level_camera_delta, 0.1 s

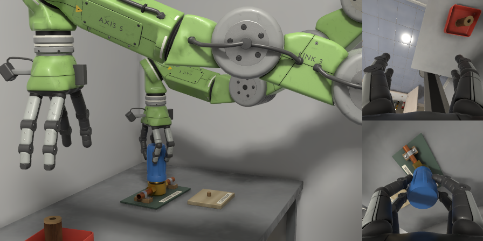R -72 336 1365, 0 100 0, -50 0 86, 36, tips 19 -26 146, 18 26 146, -18 27 146, -18 -26 146. L -194 174 752, 0 100 0, 17 0 98, 126, tips 18 74 147, 18 -74 147, -18 -74 147, -18 74 147. Base. Camera 1318, 0 17 99, 100 0 0

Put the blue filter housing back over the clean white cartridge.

R501502500500500500485t499523491i502467486m502467486r502533486 L500500500 B500500500
